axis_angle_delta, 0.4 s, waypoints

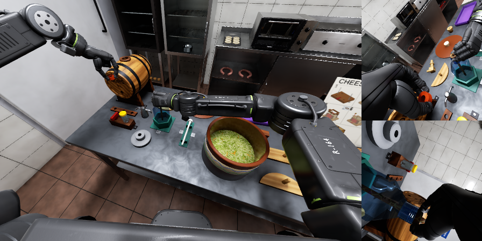R 582 136 188, 89 29 -35, -30 95 0, 12, tips 13 20 104, 13 53 106, 5 37 62, -8 33 56, -18 33 50. L 563 305 303, 0 0 -100, -77 63 0, 16, tips 12 -22 104, 20 -50 105, 4 -52 106, -9 -36 47, -18 -36 43. Base. Head 3 49. Camera 132 6 547, 66 4 -75, 6 -100 0

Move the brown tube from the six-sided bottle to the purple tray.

right position: 0.0 -0.1 1.5; gripper: 0.0; thumb: 0.1 1.3 -0.3; index: 0.2 -1.5 -0.5; middle: 0.0 0.0 -0.4; ring: 0.0 0.0 -0.4; little: 0.1 0.0 -0.3
left position: 0.0 0.0 0.0; gripper: 0.1; thumb: 0.0 -1.4 -0.4; index: -0.1 0.6 -0.2; middle: 0.1 0.8 -0.3; ring: 0.0 0.0 0.0; little: 0.1 0.1 0.1
base: 0.0 0.0 0.0
head: -0.1 -0.1
